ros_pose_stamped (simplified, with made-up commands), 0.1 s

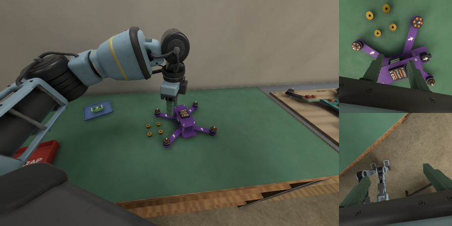R 365 -339 206, 0 0 -100, 0 -100 0, 110. L 530 122 98, -1 0 -100, 100 2 -1, 49. Base. Head 19 44. Camera 217 27 382, 68 24 -69, 33 -95 0
right_pose: {position: {x: 0.3654, y: -0.3391, z: 0.2058}, orientation: {x: 1.000, y: 0.000, z: 0.000, w: 0.000}}
right_gripper: {position: 0.1100}
left_pose: {position: {x: 0.5297, y: 0.1222, z: 0.0982}, orientation: {x: -0.699, y: -0.715, z: 0.005, w: 0.004}}
left_gripper: {position: 0.0490}
base: {forward: 0.0000, left: 0.0000, turn_left: 0.000}
head: {pan: 0.332, tilt: 0.761}

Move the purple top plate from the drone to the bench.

right_pose: {position: {x: 0.3654, y: -0.3390, z: 0.2058}, orientation: {x: 1.000, y: 0.000, z: 0.000, w: 0.000}}
left_pose: {position: {x: 0.5382, y: 0.1034, z: 0.0973}, orientation: {x: -0.830, y: -0.558, z: 0.005, w: 0.000}}
base: {forward: -0.0001, left: 0.0000, turn_left: 0.000}
